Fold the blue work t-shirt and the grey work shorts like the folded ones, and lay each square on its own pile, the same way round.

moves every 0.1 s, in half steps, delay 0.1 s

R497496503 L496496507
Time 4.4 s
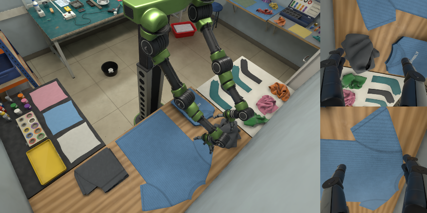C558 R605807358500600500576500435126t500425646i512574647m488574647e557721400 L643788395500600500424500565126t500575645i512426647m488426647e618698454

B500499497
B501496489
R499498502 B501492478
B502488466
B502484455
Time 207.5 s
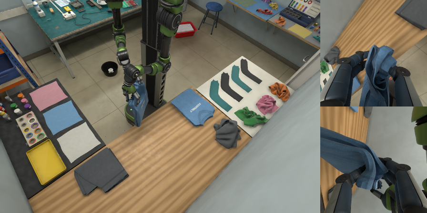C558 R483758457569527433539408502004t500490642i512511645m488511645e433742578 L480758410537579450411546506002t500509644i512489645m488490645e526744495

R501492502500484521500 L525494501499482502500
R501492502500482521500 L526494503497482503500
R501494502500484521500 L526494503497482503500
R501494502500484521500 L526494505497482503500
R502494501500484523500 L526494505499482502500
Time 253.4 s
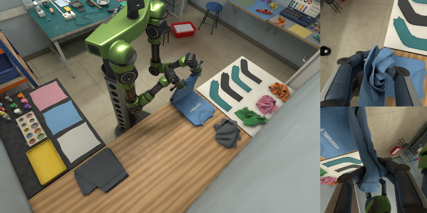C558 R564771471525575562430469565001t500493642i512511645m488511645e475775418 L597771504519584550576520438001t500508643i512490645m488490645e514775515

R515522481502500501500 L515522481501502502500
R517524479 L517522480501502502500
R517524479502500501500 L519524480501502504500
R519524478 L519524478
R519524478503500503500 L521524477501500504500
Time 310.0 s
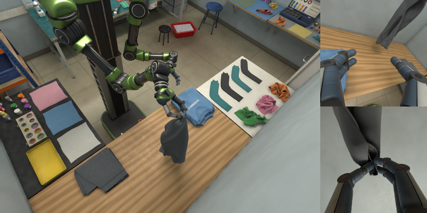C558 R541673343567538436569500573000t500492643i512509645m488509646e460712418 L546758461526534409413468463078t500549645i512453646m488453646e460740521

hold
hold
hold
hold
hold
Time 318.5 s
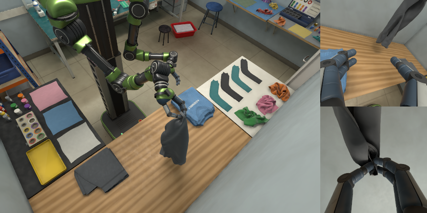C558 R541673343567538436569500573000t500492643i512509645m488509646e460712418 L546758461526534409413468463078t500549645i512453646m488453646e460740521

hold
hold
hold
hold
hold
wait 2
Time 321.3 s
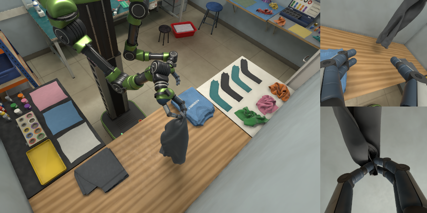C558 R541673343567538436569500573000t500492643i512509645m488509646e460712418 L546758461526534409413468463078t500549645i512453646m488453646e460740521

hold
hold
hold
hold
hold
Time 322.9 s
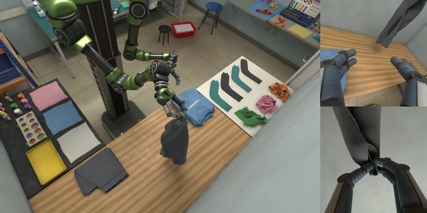C558 R541673343567538436569500573000t500492643i512509645m488509646e460712418 L546758461526534409413468463078t500549645i512453646m488453646e460740521

hold
hold
hold
hold
hold
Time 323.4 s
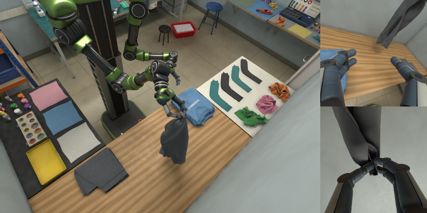C558 R541673343567538436569500573000t500492643i512509645m488509646e460712418 L546758461526534409413468463078t500549645i512453646m488453646e460740521

hold
hold
hold
hold
hold
hold
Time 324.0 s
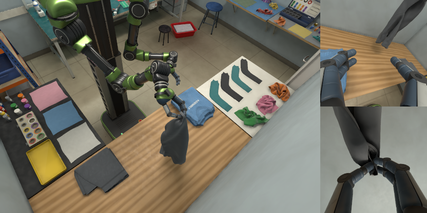C558 R541673343567538436569500573000t500492643i512509645m488509646e460712418 L546758461526534409413468463078t500549645i512453646m488453646e460740521

hold
L498500501
R496496501 L498504501
Re505502496 L498508501e502510501
Re509506495 L496514501e502518501
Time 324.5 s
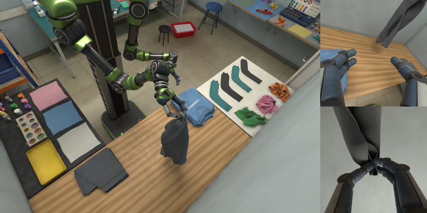C558 R541673343568538436569500573000t500492643i512509645m488509646e460712418 L546758461526534409413468463078t500549645i512453646m488453646e461740521

Re512510492 L496522501e500528500
Re516512491 L496528501e500532500
R496494501e518514491 L498534501e502538501
Re520516490 L498538501e502542501
Re520516490 L498542501e502546501
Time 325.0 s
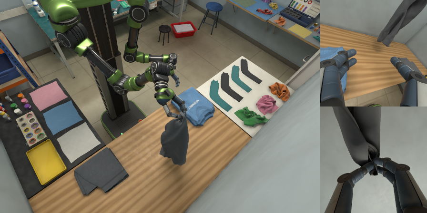C558 R541673343567538437569500573000t500492643i512509645m488509646e462714417 L546764461526534409413468463078t500549645i512453646m488453646e460745521

Re522518490 L496546501e502548499
Re522518490 L496550501e502550499
Re522518490 L496552501e502552499
Re522516490 L499554502e502552501
Re522516490 L499554502e502552501
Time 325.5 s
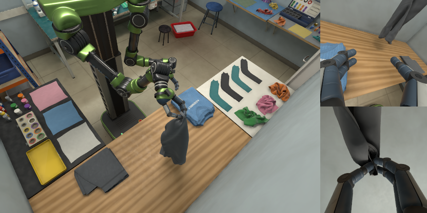C558 R541672343567538436569500573000t500492643i512509645m488509646e466718415 L546775461526534409413468463078t500549645i512453646m488453646e460756521

Re522516490 L498554501e502552501
Re520516490 L496552501e502552501
Re520514490 L496548501e502552501
Re520514490 L496546501e502552499
Re518514491 L498542501e502552501
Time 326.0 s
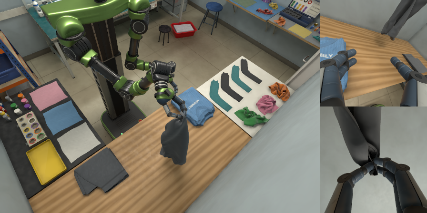C558 R541672343567538436569500573000t500492643i512509645m488509646e471722413 L546786461526534409413468463078t500549645i512453646m488453646e460767521

R496498501e516512491 L498538501e502546501
Re512510492 L498530501e502536501
Re509506495 L498524501e502528501
L496518501e502520501
L496514501e502514499
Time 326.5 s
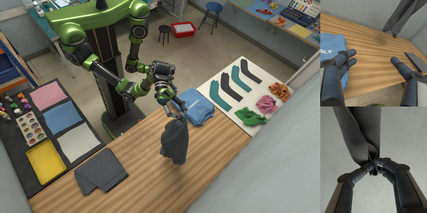C558 R541673342567538436569500573000t500492643i512509645m488509646e474724411 L546794461526534409413468463078t500549645i512453646m488453646e460776521

hold
hold
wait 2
R495498504
hold
R495498504500498500500
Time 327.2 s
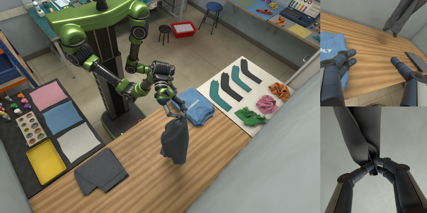C558 R541672343567538436569500573000t500492643i512509645m488509646e475725411 L546795461526534409413468463078t500549645i512453646m488453646e460777521

R495498504
R493498504499496498500
R493496504
R493496504499496498500
R493496506500496500500
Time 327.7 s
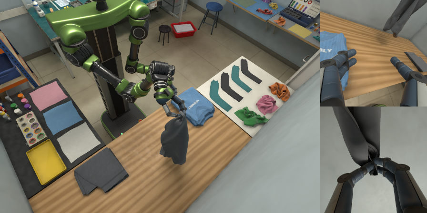C558 R541672343569537438567499574000t500492643i512509645m488509646e474725411 L546795461526534409413468463078t500549645i512453646m488453646e460777521

R491496507500494500500
R492496509500494500500
R490494509499494498500
R490496509499492498500
R490494509499492498500
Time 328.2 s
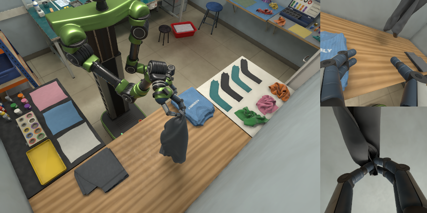C558 R540672345571537441564499577000t500492643i512509645m488509646e474726410 L546795461526534409413468463078t500549645i512453646m488453646e460777521

R490494509499492498500
R491494511499490498500
R489494512499490498500
R489494512499490498500
R489494512499488498500
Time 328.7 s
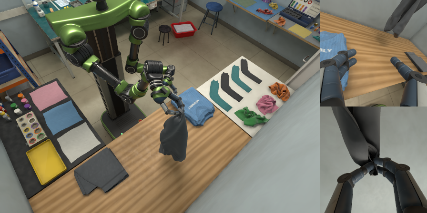C558 R539671347576536446559499581000t500492643i512509645m488509646e472728409 L546795461526534409413468463078t500549645i512453646m488453646e460777521

R489494513501488498500
R487494514501488498500
R485494515499486498500
R485492515499486498500
R485492515499486498500
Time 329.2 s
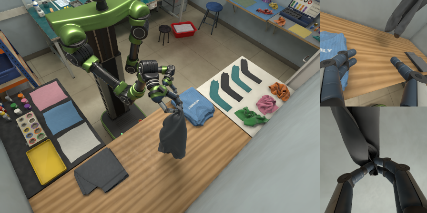C558 R537671350581536453551498586000t500492643i512509645m488509646e471729408 L546795461526534409413468463078t500549645i512453646m488453646e460777521

R486492516499486498500
R487494518499484498500
R487492518499482498500
R485492519501482498500
R485492519501482498500
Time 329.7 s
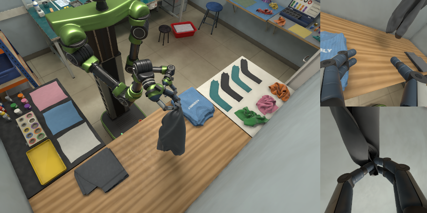C558 R535669353586535462541498591000t500492643i512509645m488509646e469730406 L546795461526534409413468463078t500549645i512453646m488453646e460777521

R483492521501482498500
R485492521499480496500
R483492520499480496500
R483492520501480498500
R483490521501480498500
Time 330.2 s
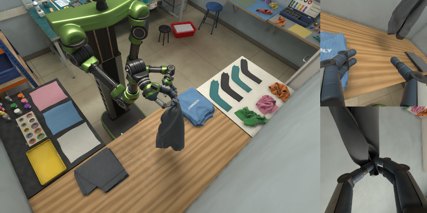C558 R533668357591533475528497596000t500492643i512509645m488509646e466731403 L546795461526534409413468463078t500549645i512453646m488453646e460777521

R484490523501478498500
R482490524499476496500
R482490524499476496500
R480490524499476496500
R482490524501476498500
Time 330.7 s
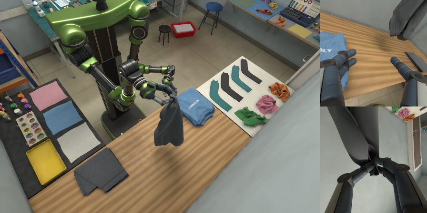C558 R530667362594532490512496599000t500493642i512509645m488509646e463732399 L546795461526534409413468463078t500549645i512453646m488453646e460777521

R482492524501476498500
R482490526501476498500
R482490526499476496500
R482490526499476496500
R482490524501476496500
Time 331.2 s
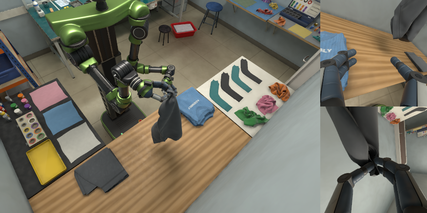C558 R527665368595530507494496600000t500493642i512510645m488509646e459732394 L546795461526534409413468463078t500549645i512453646m488453646e460777521

R482490524501478498500
R482490524501478498500
R484490525499476496500
R484490525499476496500t500517491
R484490525501476496500
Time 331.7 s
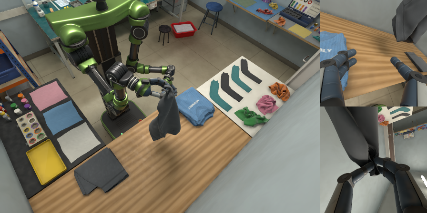C558 R524664373593528523478496597000t500493642i512510645m488510646e456731390 L546795461526534409413468463078t500549645i512453646m488453646e460777521

R482490524501476498500
R482490526501476498500
R482492524499476498500
R484492523499478496500
R486492523501478496500
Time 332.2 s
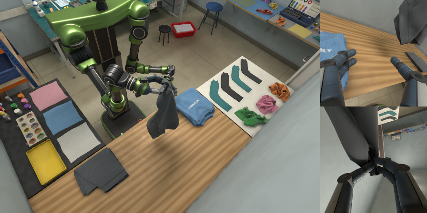C558 R521662379588527538461497592000t500493642i512510645m488510646e453731387 L546795461526534409413468463078t500549645i512453646m488453646e460777521

R486490523501480496500
R486492523501480498500
R486490523499480498500
R485492521501480498500
R487492520501480498500
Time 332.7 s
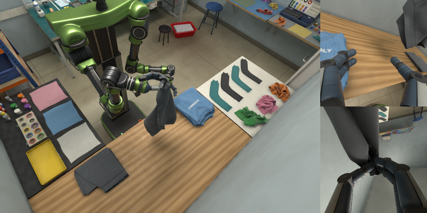C558 R518661383582525551448497585000t500493642i512510645m488510646e451730385 L546795461526534409413468463078t500549645i512453646m488453646e460777521

R487492518501482498500
R487492520499482498500
R487492520499484496500
R489494520499484498500
R490494517501484498500
